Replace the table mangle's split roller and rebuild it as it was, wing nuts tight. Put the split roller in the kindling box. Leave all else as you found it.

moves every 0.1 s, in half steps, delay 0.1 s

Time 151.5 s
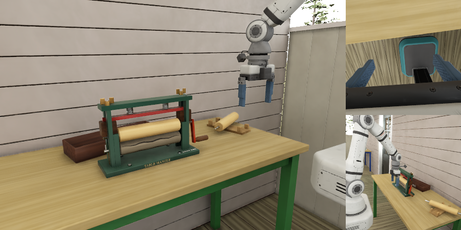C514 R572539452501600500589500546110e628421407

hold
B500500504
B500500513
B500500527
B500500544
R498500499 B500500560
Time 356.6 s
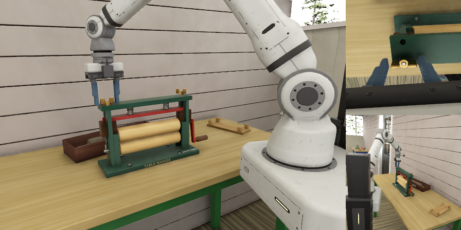C514 R448535444500600500585500553056e526436411

R500500500
R500500500500500500478
R500500500
hold
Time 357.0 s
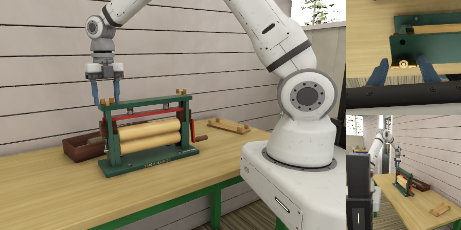C514 R448535444500600500585500553056e526436411

hold
hold
hold
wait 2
R500500500499538502500
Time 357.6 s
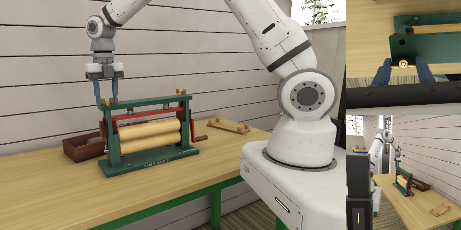C514 R448535444500600500585500553044e526436411

R500500500499574502500
R500500500499590502500
R500500500499590502500
R500500500499590502500
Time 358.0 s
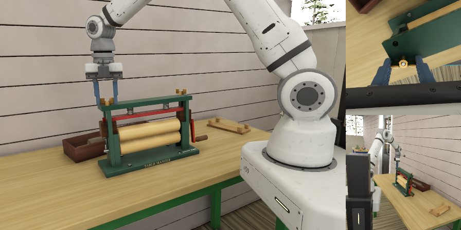C514 R448535444500600500599500513044e526436411

R500500500499590502500
R500500500499592502500
R500500500499590502500
R500500500499576502500
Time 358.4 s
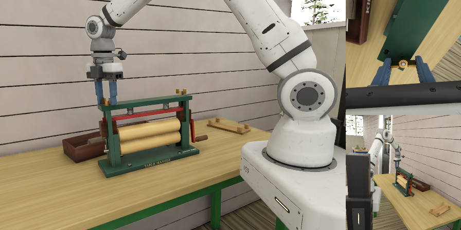C514 R448535444500600500581500441044e526436411

R500500500499560502500
R500500500499536502500
hold
hold
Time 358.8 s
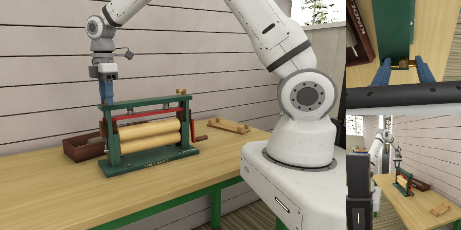C514 R448535444500600500556500417044e526436411

R500500500500514500500
R500500500500524500500
R500500500500520500500
hold
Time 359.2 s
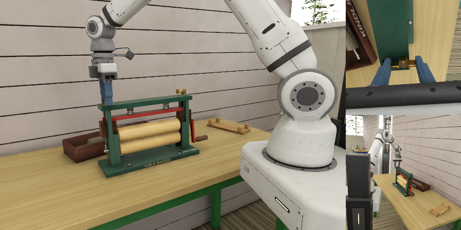C514 R448535444500600500550500413044e526436411

hold
R500500500500504500512
hold
hold
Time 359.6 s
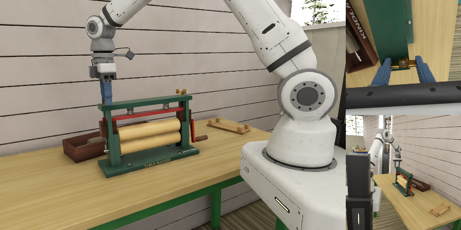C514 R448535444500600500547500412046e526436411

hold
hold
hold
R500488500
R503476499
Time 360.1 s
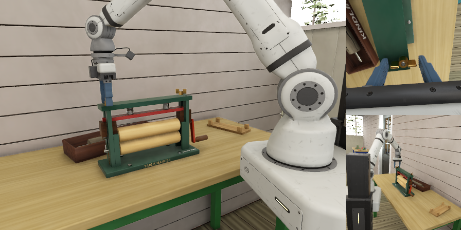C514 R448535444500600500546500411056e526436411

R506464499
R511458495500500500524
R531454487
R551454479
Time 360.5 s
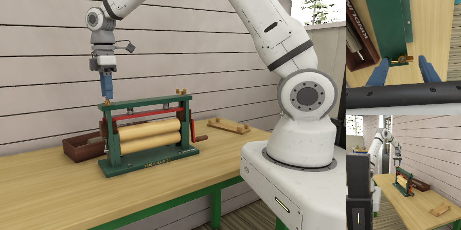C514 R449527443500600500546500411056e531432409

R570452473
R576456470
R575462469500500500500
R568472472
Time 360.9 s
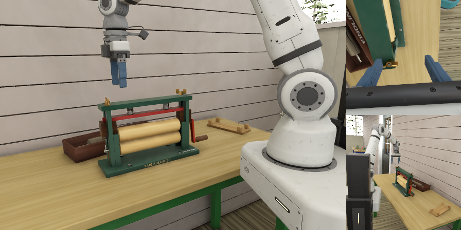C514 R462518438500600500546500411080e543426404

R548486480
R528498488
R511502495
hold
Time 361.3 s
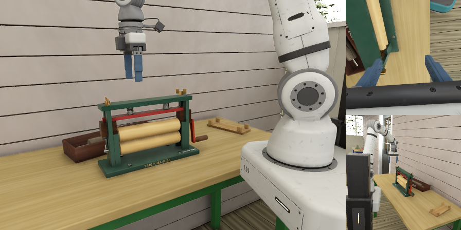C514 R472515433499600500546501411080e553422400

hold
hold
hold
hold
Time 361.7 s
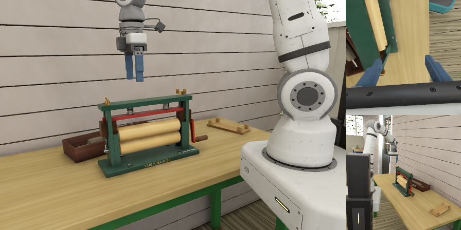C514 R473515433500600500546500411080e554422400

hold
hold
hold
hold
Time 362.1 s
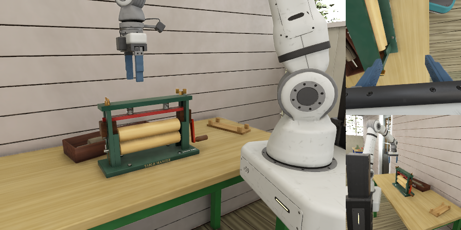C514 R473515433500600500546500411080e554422400

done
